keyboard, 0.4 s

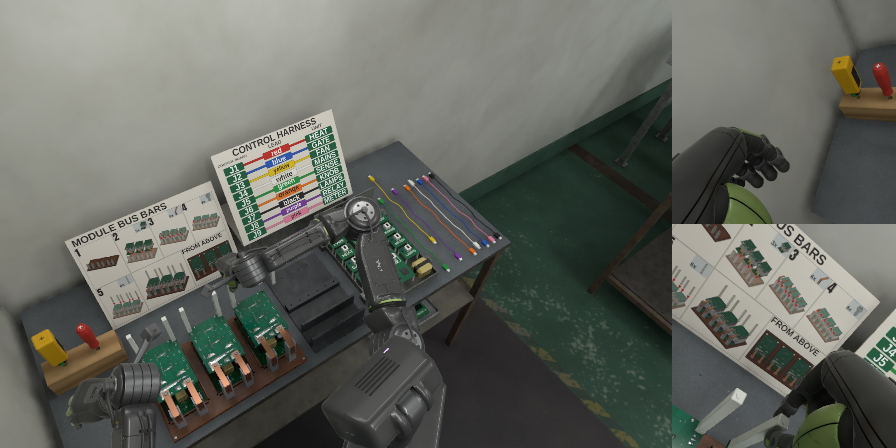R -224 1125 691, -2 100 1, -58 -2 82, 0, tips 16 37 124, 16 58 125, 7 45 63, -10 43 56, -22 41 51. L -376 958 313, 0 100 0, 99 0 -13, 65, tips 15 -6 124, 21 -87 125, 4 -87 125, -13 -87 122, -28 -90 109. Base. Camera 1339, 4 78 63, 100 -5 0

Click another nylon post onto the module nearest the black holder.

R> d2 s1 i1 q1 j1
